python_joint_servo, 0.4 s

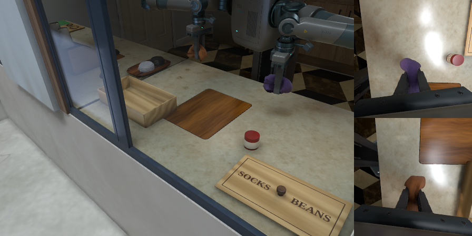R joints 96 25 -85 136 -81 92 15, 381 -67 149, 0 0 -100, 99 12 0, 23. L joints 80 89 -68 140 100 -98 -14, 341 426 149, 0 0 -100, 92 40 0, 24. Torso joints 596. Base. Camera 1202 1098 726, -41 -72 -56, -85 53 -6
right.servo_j([1.669, 0.443, -1.476, 2.378, -1.416, 1.601, 0.254])
right.gripper.move(0.023)
left.servo_j([1.399, 1.555, -1.179, 2.452, 1.741, -1.713, -0.248])
left.gripper.move(0.024)
torso.move(0.596)
base.move(0.000, 0.000, 0.000)

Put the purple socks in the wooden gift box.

right.servo_j([1.663, 0.456, -1.478, 2.347, -1.422, 1.608, 0.201])
right.gripper.move(0.019)
left.servo_j([1.455, 1.303, -1.239, 2.367, 1.708, -1.743, -0.110])
left.gripper.move(0.020)
